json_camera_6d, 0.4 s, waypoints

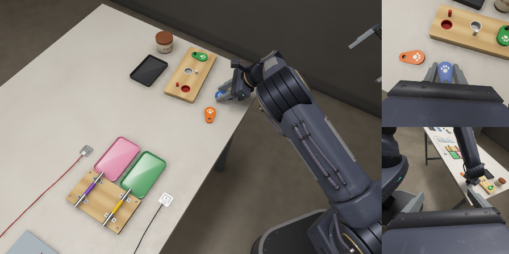R 494 -182 839, -77 59 23, -58 -81 13, 110. L 107 -118 1054, -64 30 71, 18 -83 52, 39. Camera 851, 2 -52 -85
{"right": {"position": [0.494, -0.182, 0.839], "rotation": [-0.265, 0.031, -0.964, -0.577, -0.806, 0.133], "gripper": 0.110}, "left": {"position": [0.107, -0.118, 1.054], "rotation": [-0.746, -0.465, -0.477, 0.184, -0.832, 0.524], "gripper": 0.039}}

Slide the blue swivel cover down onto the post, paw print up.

{"right": {"position": [0.494, -0.182, 0.839], "rotation": [-0.265, 0.032, -0.964, -0.577, -0.806, 0.132], "gripper": 0.110}, "left": {"position": [0.107, -0.126, 1.042], "rotation": [-0.748, -0.461, -0.478, 0.184, -0.836, 0.518], "gripper": 0.029}}
